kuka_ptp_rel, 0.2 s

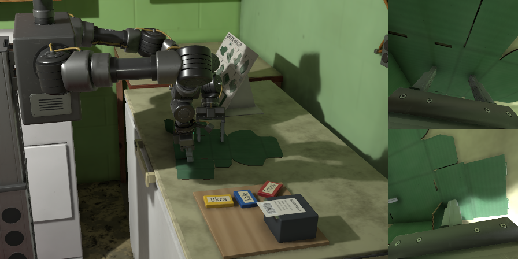R joints 97 18 -125 110 -47 -15 11, 499 -116 25, 18 16 -97, -23 -95 -20, 0. L joints 80 6 -100 49 -62 22 32, 622 40 18, -10 -42 -90, 97 -25 0, 77. Torso joints 842. Base. Camera 43 -1754 870, 25 88 -40, 96 -27 1

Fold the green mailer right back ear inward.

R: PTP_REL {A1 0.13, A2 1.28, A3 0.11, A4 -2.90, A5 -1.21, A6 2.04, A7 -3.49}
R: GRIP(40.0)
L: PTP_REL {A1 0.05, A2 0.13, A3 0.16, A4 0.39, A5 -0.07, A6 -0.24, A7 0.18}
L: GRIP(78.0)
